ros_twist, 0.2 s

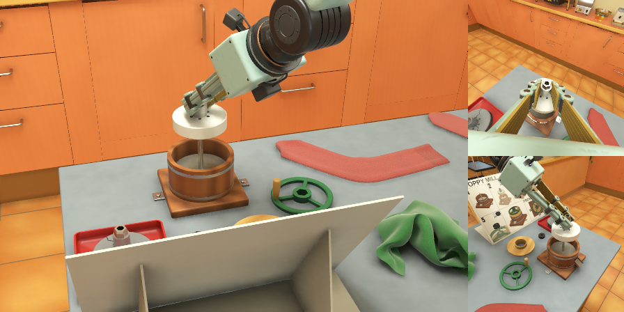R 847 418 209, 69 31 -66, 41 -91 0, 27. Camera -110 643 706, 81 -25 -53, -29 -96 1

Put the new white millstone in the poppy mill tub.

twist: {linear: {x: -0.003, y: -0.002, z: -0.020}, angular: {x: 0.00, y: 0.00, z: 0.00}}
gripper: {position: 0.015}
